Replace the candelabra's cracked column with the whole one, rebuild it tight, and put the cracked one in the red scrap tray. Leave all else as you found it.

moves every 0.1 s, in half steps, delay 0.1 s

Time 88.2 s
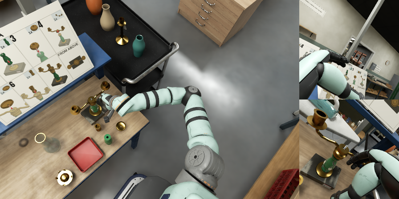C565 R471726341492600495438499579066t513500605i520578605m505579605e562692341 L414632235562506578574527439081t513510603i518411604m503411605e427687139

R428446537507480490500
R427466536507482493500
R450490525506488494500
R478508512504494498500
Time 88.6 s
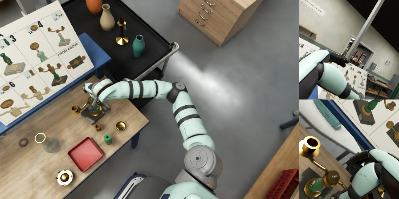C565 R457719349500600499428501570066t513500605i520578605m505579605e547688340 L414632235562506578574527439081t513510603i518411604m503411605e427687139

R495510504
hold
hold
hold
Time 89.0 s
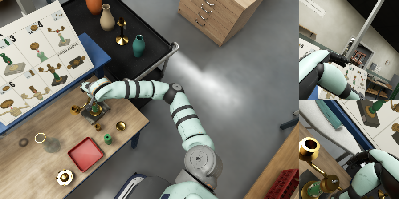C565 R456721349500600500428500569066t513500605i520578605m505579605e546689340 L414632235562506578574527439081t513510603i518411604m503411605e427687139

R500512500t500503500i500497500m500497500
R500528500t500508500i500495500m500495500
R503540499t500505500m500495500
R504546501t500504500i500495500m500495500
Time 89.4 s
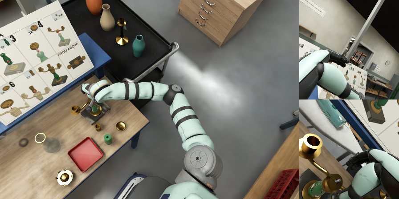C565 R455727349500600500428500569057t513505605i520574605m505575605e547692339 L414632235562506578574527439081t513510603i518411604m503411605e427687139

R504536501t500504500i500495500m501495500
R503522499t500501500i499500500m501500500
R503510499500498500500t500505500i500498500m500498500
Rt500501500i500498500m500498500
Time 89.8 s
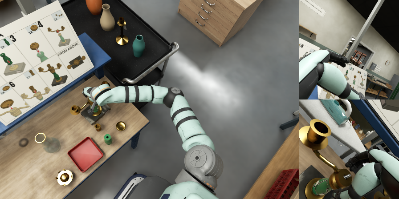C565 R456733349500600500427500569052t513507605i520572605m506572605e547695338 L414632235562506578574527439081t513510603i518411604m503411605e427687139

Rt500502500i500498500m500498500
Rt500506500i500496500m500496500
Rt500502500i500499500m500499500
Ri500498500m500498500
Rt500504500i500495500m500495500
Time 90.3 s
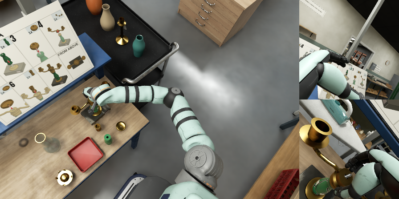C565 R456733349500600500427500569044t513512605i520568605m505568605e547695338 L414632235562506578574527439081t513510603i518411604m503411605e427687139

hold
Ri500495500m500495500
Rt500504500i500495500m500495500
Rt500504500i500495500m500495500
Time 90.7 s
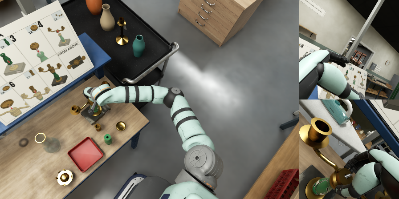C565 R456733349500600500427500569036t513515605i520563605m505563605e547695338 L414632235562506578574527439081t513510603i518411604m503411605e427687139

Rt500499500i500500499m500495500
Rt500508498i500496499m500497499
Rt501519495i499491498m500493497
Rt502525493i499488498m500491496
Rt502519495i499490498m500492497
Rt502519495i499489498m499490497
hold
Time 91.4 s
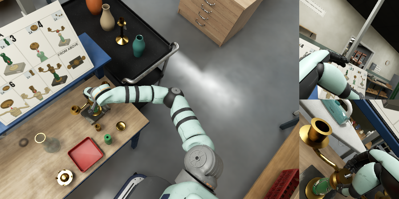C565 R456733349500600500427500569031t513518604i521561605m506561605e547695338 L414632235562506578574527439081t513510603i518411604m503411605e427687139

hold
hold
hold
R503498499
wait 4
R503496499
R503490499
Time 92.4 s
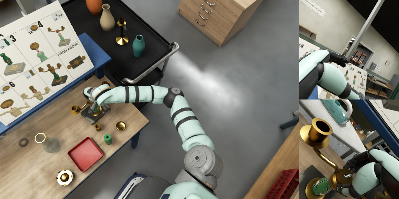C565 R456733349500600500427500568030t513518604i521561605m505561605e547695338 L414632235562506578574527439081t513510603i518411604m503411605e427687139

R503480499
R503464499
R503456499t502518495i498490497m501490496
R501458498t501513496i499492498m500492498
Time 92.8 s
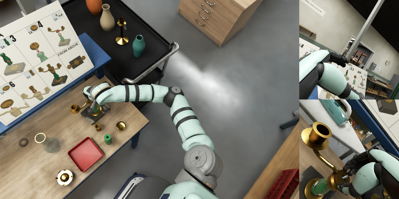C565 R456729349500600500427500569015t514527602i520554604m504555604e547693339 L414632235562506578574527439081t513510603i518411604m503411605e427687139

R503466499t500508498i499495499
R503478499t498488505i501506503m500505504
Rt498490506i501503503m501502504
Rt498493505i501501502m501500503
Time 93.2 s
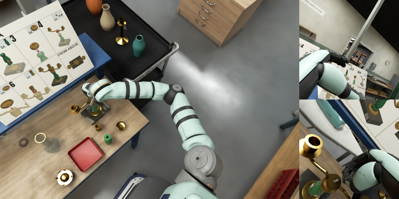C565 R456722349500600500427500569004t514534602i519551604m505551604e547690339 L414632235562506578574527439081t513510603i518411604m503411605e427687139

Rt499501502i500496501m500496501
Rt500505500i500495500m500495500
Rt500505500i500496500
Rt500493500i500506500m500506500
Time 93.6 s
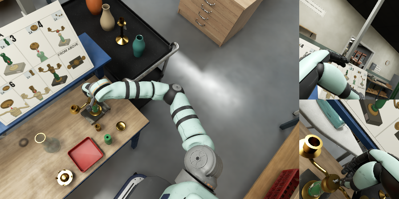C565 R456722349500600500427500569005t512531605i520549606m505548606e547690339 L414632235562506578574527439081t513510603i518411604m503411605e427687139

Rt500486500i500513500m500513500
Rt500481500i500518500m500518500
Rt500482500i500516500m500517500
hold
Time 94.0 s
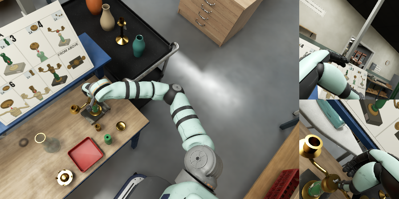C565 R456722349500600500427500569024t513521605i520559606m505558606e547690339 L414632235562506578574527439081t513510603i518411604m503411605e427687139

hold
hold
hold
hold
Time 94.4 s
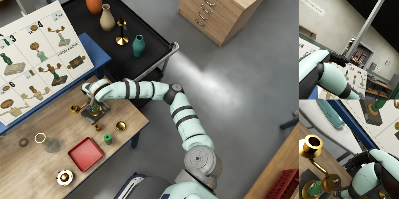C565 R456722349500600500427500569047t512509605i520569606m505569606e547690339 L414632235562506578574527439081t513510603i518411604m503411605e427687139

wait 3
R503506499500502500500
R503520499500504500500
R503530499500506500500
R502534501500506500500
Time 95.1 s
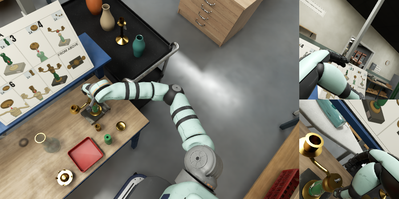C565 R456725349500600500428500570047t512509605i520569606m505569606e547691339 L414632235562506578574527439081t513510603i518411604m503411605e427687139

R502532501502504501500
R503526499
R504516498
hold
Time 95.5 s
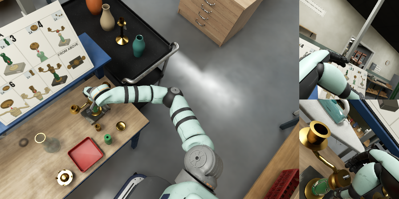C565 R456732349500600500430500572047t512509605i520569606m505569606e547695338 L414632235562506578574527439081t513510603i518411604m503411605e427687139

hold
Rm500499500
Rt500504500i500495500m500495500
hold
Rm500494500
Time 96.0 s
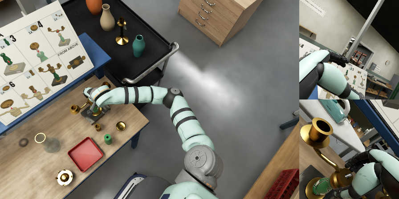C565 R456733349500600500430500572043t512511605i520567606m505567606e547695338 L414632235562506578574527439081t513510603i518411604m503411605e427687139

Rt500504500i500494500m500494500
Rt500505500i500493500m500494500
Ri500496500m500497500
Rt500501499i500497499
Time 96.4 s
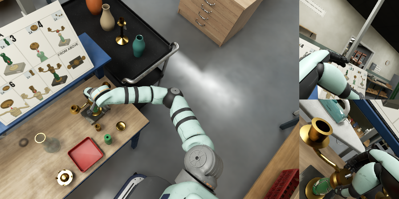C565 R456733349500600500430500572035t513514605i520562606m505562606e547695338 L414632235562506578574527439081t513510603i518411604m503411605e427687139

Rt501511498i499492498m500494498
Rt502521495i498487497m500489496
Rt503528492i498484496m499486495
Rm499486495
Ri498484496m499485495
hold
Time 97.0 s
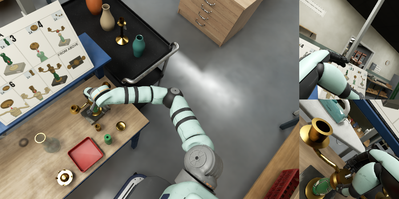C565 R456733349500600500430500572030t513517604i521560606m505561606e547695338 L414632235562506578574527439081t513510603i518411604m503411605e427687139

R503498499
Rm500485494
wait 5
R503492499
R503484499
R503470499
R504458498
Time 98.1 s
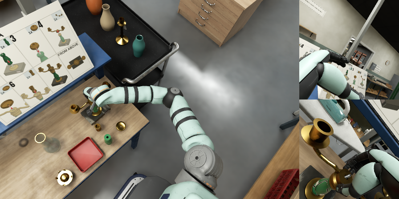C565 R456731349500600500430500572030t513517605i521559606m505560605e547694338 L414632236562506578574527439081t513510603i518411604m503411605e427687139

R504454498
R503458499
R503470499
hold
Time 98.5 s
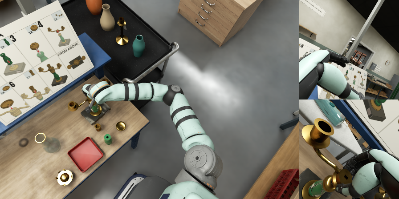C565 R456724349500600500430500572029t513517605i521559606m505559605e546691339 L414632235562506578574527439081t513510603i518411604m503411605e427687139

hold
R506496499t502527491
R523496498
R545498496
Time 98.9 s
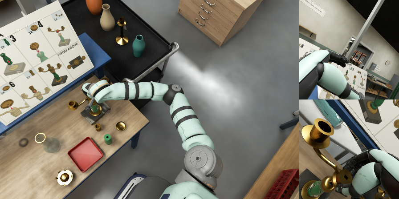C565 R456723349500600500430500572029t513517605i521559606m505559605e548690340 L414632235562506578574527439081t513510603i518411604m503411605e427687139

R570512495500498500500
R586532496502498501500
R579558496502498501500
R564580497502496501500
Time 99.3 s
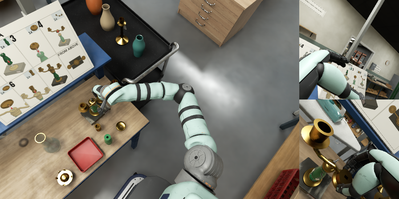C565 R471728349499600502430498571029t512517604i521559606m505560605e565693341 L414632235562506578574527439081t513510603i518411604m503411605e427687139

R554592497503496499500
R550594497501496498500
R548594496501496498500
R547594495502496501500
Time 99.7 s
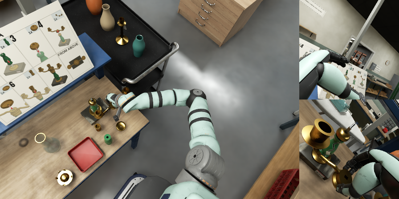C565 R482746348499600502428498569029t512518604i521559606m505559605e574698338 L414632236562506578574527439081t513510603i518411604m503411605e427687139

R537588495502498501500
R525578498502498501500
R513554499e502522489
R504530498e496512495
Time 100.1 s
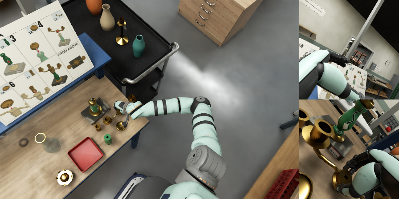C565 R489767348499600503426497567029t512518604i521559606m505559605e580707333 L414632235562506578574527439081t513510603i518411604m503411605e427687139

R501512498
hold
hold
hold
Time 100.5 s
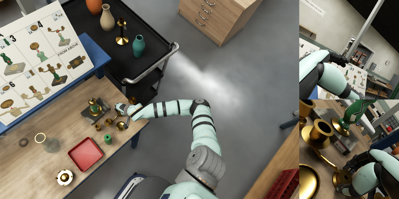C565 R490771348499600504426496567029t512517604i521558606m505559605e580708332 L414632235562506578574527439081t513510603i518411604m503411605e427687139

Rt502520495i498489497m500490497
Rt501507499i499496499m500496499
Rt500499500i500501500m500501500
Rt500499500i500501500m500502500
R501498498t500499500i500502500m500502500
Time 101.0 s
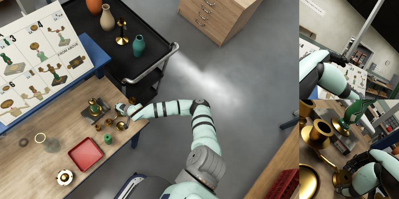C565 R490771348499600504426497567032t512516605i521560606m504560605e580708332 L414632235562506578574527439081t513510603i518411604m503411605e427687139

Rt500498500i500502500m500503500
Rt500495500i500506500m500506500
R502498501t501491500i500511500m501511500
Rt501493500i499509500m501508500
Rm501504500
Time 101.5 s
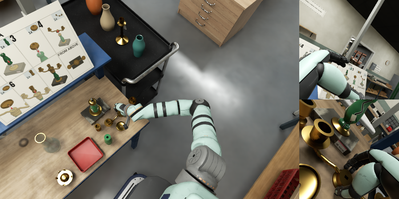C565 R490771348499600504426497567043t512511605i521566606m504567605e580708332 L414632235562506578574527439081t513510603i518411604m503411605e427687139

Rt500499500
hold
R501494498
R502478497
R501456498500502500500
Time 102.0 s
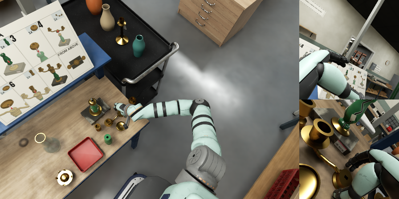C565 R490770348499600504426497567052t513507605i520571606m505571605e580707332 L414632235562506578574527439081t513510603i518411604m503411605e427687139

R492432502497506505500
R480414501493512510500
R471408505490518512500
R465406506486522515500
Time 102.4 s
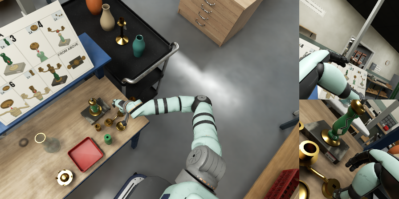C565 R486755348494600501431495572052t513507605i520571606m505571605e579702336 L414632235562506578574527439081t513510603i518411604m503411605e427687139

R462404506485524516500
R462404506487522516500e467472517
R460404507487522516500e465470518
R460410507486524517500
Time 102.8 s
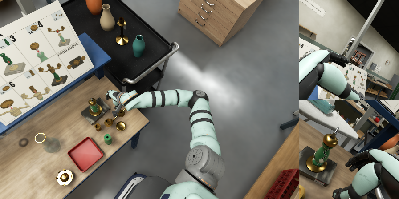C565 R479737349483598493443496582052t513507605i520571606m505571605e574698338 L414632235562506578574527439081t513510603i518411604m503411605e427687139

R444430509486524517500
R433456511487522516500
R445488507492516512500
R468510501497508505500
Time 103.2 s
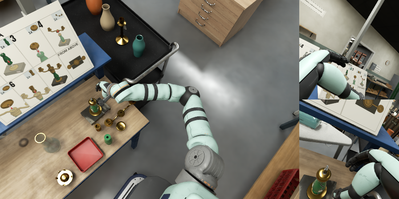C565 R466722351470594487459500591052t513507605i520571606m505571605e563695340 L414632235562506578574527439081t513510603i518411604m503411605e427687139

R487510498
R499502497501500503500
hold
R504498501
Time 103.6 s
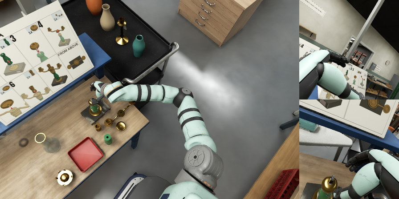C565 R461724351467593486462500593052t513507605i520571606m505571605e559697339 L414632235562506578574527439081t513510603i518411604m503411605e427687139

R502500501
R495516497
R490532493
R486544493
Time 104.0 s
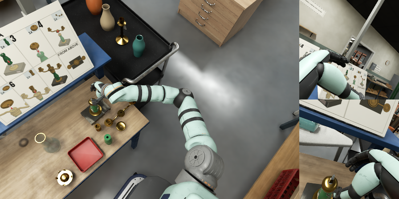C565 R461726351467593486462500593052t513507605i520571606m505571605e558698339 L414632235562506578574527439081t513510603i518411604m503411605e427687139

R484552492
R487544491
R492528495
R498512496
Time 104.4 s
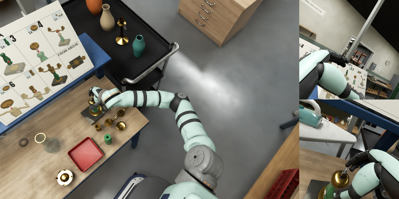C565 R457736350467593486462500593052t513507605i520571606m505571605e555704336 L414632235562506578574527439081t513510603i518411604m503411605e427687139

hold
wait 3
Rt500502500i500499500m500497500
Rt500504500i500496500m500495500
Rt500504500m500495500
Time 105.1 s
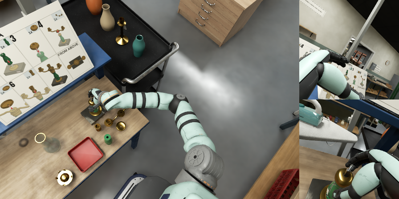C565 R456738349467593486462500593051t513507605i520571606m505571605e555705335 L414632235562506578574527439081t513510603i518411604m503411605e427687139

Rt500504500m500495500
Rt500504500i500495500m500495500
Rt500504500m500495500
Rt500504500i500495500m500495500
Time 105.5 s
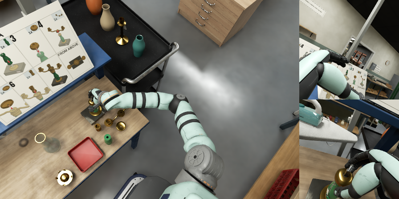C565 R456738349467593486462500593040t513512605i520566606m505563605e555705335 L414632235562506578574527439081t513510603i518411604m503411605e427687139

Rt500504500i500494500m500494500
Rt500505500i500494500m500494500
Rt500500499i500493500m500500499
Rt500504499i500498499m500497498
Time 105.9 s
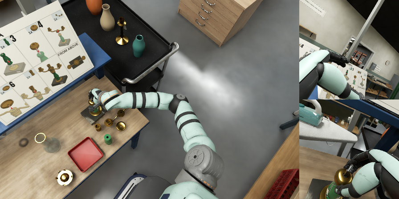C565 R456738350467593486462500593033t513515605i520561606m505560606e555705335 L414632235562506578574527439081t513510603i518411604m503411605e427687139

Rt500509499i499496499m500495498
Rt501511498
R503496499t501508499
hold
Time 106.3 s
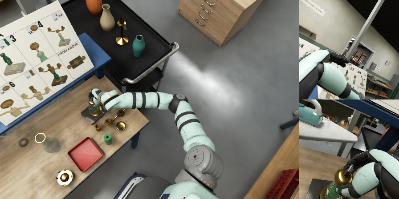C565 R456738349467593486462500593032t513516604i520561606m506560605e555705335 L414632235562506578574527439081t513510603i518411604m503411605e427687139

Rt500507499
Ri500496499
hold
hold
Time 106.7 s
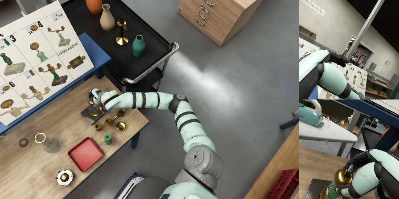C565 R456738350467593486462500593032t513516604i520560606m506560605e555705335 L414632235562506578574527439081t513510603i518411604m503411605e427687139

hold
hold
R503488499
R503476499
R503464499
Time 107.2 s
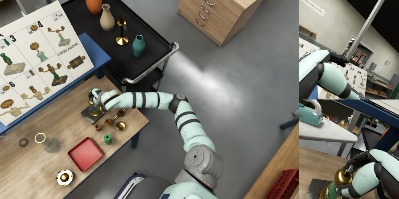C565 R456738350467593486462500593032t513515604i520560605m506560605e555705335 L414632235562506578574527439081t513510603i518411604m503411605e427687139

R503456499
R501454498t500509499i499496499
R501454498t501510498i499495499m500495498
R503458499t501511498m500494498
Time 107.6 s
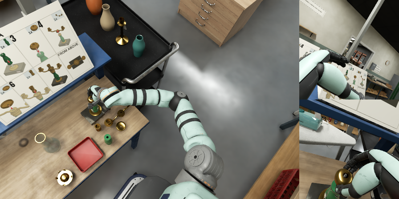C565 R456728350466593486462500593032t513515604i520560605m506560605e554700337 L414632235562506578574527439081t513510603i518411604m503411605e427687139

R503464499
R503478499
hold
hold
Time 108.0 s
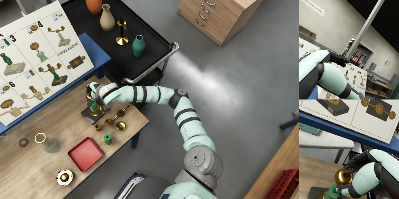C565 R456723350467593487462500593031t513516604i520560605m506559605e553698338 L414632235562506578574527439081t513510603i518411604m503411605e427687139

R515496514500502500500
R528498535500504500500
R542514553500506500500
R548536562500508500500
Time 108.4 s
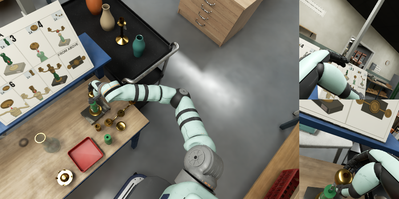C565 R459723353467593487463500593031t513516604i520560605m506559605e556697339 L414632235562506578574527439081t513510603i518411604m503411605e427687139

R543564554500512500500
R534584543500514500500
R526592534502512501500e515532484
R525596528502512501500
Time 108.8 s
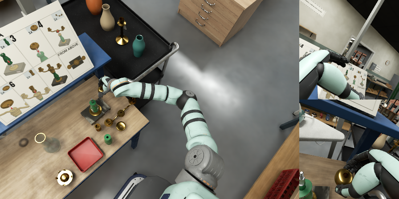C565 R468739366466593489472501596031t513516604i520560605m506559605e564703336 L414632236562506578574527439081t513510603i518411604m503411605e427687139

R525598528500512500500
R523596527500512500500
R520590520502510501500
R514580512502508501500
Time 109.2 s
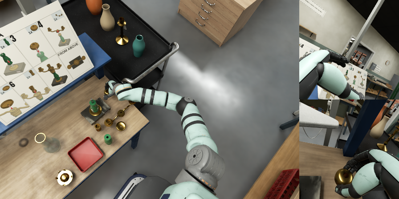C565 R473761373465593492480501598031t513516604i520560605m506559605e564711332 L414632235562506578574527439081t513510603i518411604m503411605e427687139

R507558504
R503532499
R501512498
hold
